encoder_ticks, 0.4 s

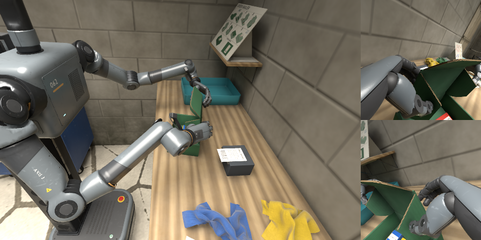R joints 20 18 -24 107 48 -49 44, 601 33 182, -4 85 -52, 99 12 12, 45, tips 17 16 123, 26 78 125, 6 77 124, -15 78 121. L joints 31 36 5 72 98 -82 -4, 629 242 182, -28 -81 -52, -91 40 -13, 45, tips 17 -16 123, 26 -78 125, 6 -77 124, -15 -78 121. Torso joints 681. Base. Camera 497 -575 662, 4 80 -59, 100 -1 5
2277,2249,1780,3267,2592,1494,2549,45,17,16,123,26,78,125,6,77,124,-15,78,121,2406,2457,2101,2871,3167,1110,2002,45,17,-16,123,26,-78,125,6,-77,124,-15,-78,121,681,0,0,2048

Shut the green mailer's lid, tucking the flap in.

2177,2257,1728,3334,2509,1642,2425,44,18,17,123,26,78,125,6,77,124,-16,78,121,2290,2416,2175,2972,3208,1149,1827,45,18,-16,123,27,-78,124,6,-77,124,-16,-78,121,681,0,0,2048
